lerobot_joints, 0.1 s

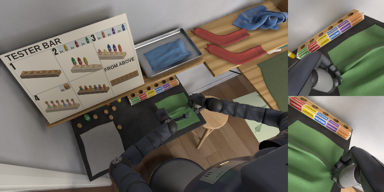R joints 6 47 -44 101 11 -44 61, 452 -245 15, 1 14 -99, 100 -7 0, 0, tips 16 39 123, 17 52 124, 7 45 63, -11 43 56, -22 42 51. L joints 43 13 -93 84 6 -63 92, 462 -60 15, -1 -14 -99, -100 7 0, 0, tips 16 -37 124, 18 -52 125, 7 -45 63, -10 -43 56, -22 -42 51. Torso joints 819. Base. Camera 200 219 1085, 38 -20 -90, -47 -88 0
{"right_j1.pos": 6.5, "right_j2.pos": 46.9, "right_j3.pos": -43.9, "right_j4.pos": 101.4, "right_j5.pos": 10.5, "right_j6.pos": -44.2, "right_j7.pos": 61.2, "right_grip.pos": 0, "right_thumb_x.pos": 16.2, "right_thumb_y.pos": 39.3, "right_thumb_z.pos": 123.2, "right_index_x.pos": 17.2, "right_index_y.pos": 52.5, "right_index_z.pos": 124.0, "right_middle_x.pos": 6.7, "right_middle_y.pos": 45.1, "right_middle_z.pos": 62.8, "right_ring_x.pos": -10.5, "right_ring_y.pos": 42.7, "right_ring_z.pos": 56.3, "right_little_x.pos": -21.8, "right_little_y.pos": 41.9, "right_little_z.pos": 51.3, "left_j1.pos": 42.9, "left_j2.pos": 12.5, "left_j3.pos": -92.5, "left_j4.pos": 84.2, "left_j5.pos": 5.7, "left_j6.pos": -62.7, "left_j7.pos": 92.3, "left_grip.pos": 0, "left_thumb_x.pos": 15.9, "left_thumb_y.pos": -37.3, "left_thumb_z.pos": 123.5, "left_index_x.pos": 17.8, "left_index_y.pos": -52.4, "left_index_z.pos": 124.6, "left_middle_x.pos": 6.6, "left_middle_y.pos": -44.9, "left_middle_z.pos": 62.6, "left_ring_x.pos": -9.7, "left_ring_y.pos": -42.9, "left_ring_z.pos": 56.2, "left_little_x.pos": -22.1, "left_little_y.pos": -41.9, "left_little_z.pos": 50.8, "t1.pos": 819.4, "forward.pos": 0.0, "left.pos": 0.0, "turn_left.pos": 0.0}

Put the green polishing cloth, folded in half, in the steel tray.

{"right_j1.pos": 6.5, "right_j2.pos": 47.4, "right_j3.pos": -43.8, "right_j4.pos": 102.6, "right_j5.pos": 10.8, "right_j6.pos": -45.2, "right_j7.pos": 61.2, "right_grip.pos": 0, "right_thumb_x.pos": 16.1, "right_thumb_y.pos": 49.6, "right_thumb_z.pos": 119.4, "right_index_x.pos": 18.3, "right_index_y.pos": 44.1, "right_index_z.pos": 120.5, "right_middle_x.pos": 6.6, "right_middle_y.pos": 45.2, "right_middle_z.pos": 62.8, "right_ring_x.pos": -10.8, "right_ring_y.pos": 43.0, "right_ring_z.pos": 56.2, "right_little_x.pos": -21.3, "right_little_y.pos": 41.9, "right_little_z.pos": 51.1, "left_j1.pos": 43.9, "left_j2.pos": 12.7, "left_j3.pos": -93.2, "left_j4.pos": 85.1, "left_j5.pos": 6.5, "left_j6.pos": -63.3, "left_j7.pos": 92.8, "left_grip.pos": 0, "left_thumb_x.pos": 16.4, "left_thumb_y.pos": -49.1, "left_thumb_z.pos": 119.4, "left_index_x.pos": 18.9, "left_index_y.pos": -41.8, "left_index_z.pos": 120.4, "left_middle_x.pos": 6.6, "left_middle_y.pos": -45.1, "left_middle_z.pos": 63.3, "left_ring_x.pos": -9.8, "left_ring_y.pos": -43.0, "left_ring_z.pos": 56.2, "left_little_x.pos": -21.4, "left_little_y.pos": -42.3, "left_little_z.pos": 50.9, "t1.pos": 819.3, "forward.pos": 0.1, "left.pos": 0.0, "turn_left.pos": 0.0}
